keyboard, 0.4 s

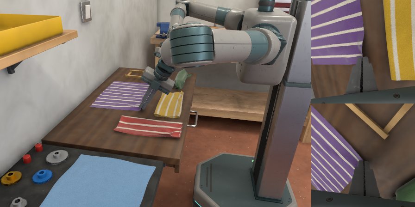R 10 496 1267, -36 88 -30, 87 43 23, 1. L -51 497 977, -44 88 16, 87 46 -17, 2. Base. Camera 1333, 0 45 89, 100 -1 0

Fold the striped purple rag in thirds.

R> d5 s1 x1 L> d4 s1 x1
